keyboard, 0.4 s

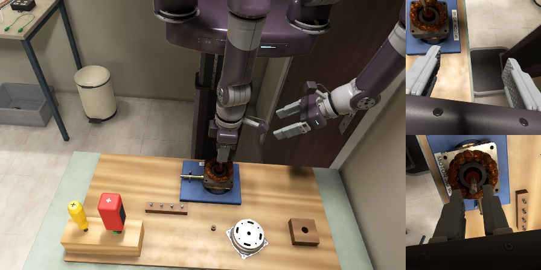R 101 628 511, 0 100 -1, -5 -1 -100, 25. L 266 567 581, -68 71 19, 25 -1 97, 79. Base. Camera 800, 5 73 68, 100 -7 0

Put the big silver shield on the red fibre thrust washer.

R> a16 r31 l6 L> a13 f22 s36 q9 z3
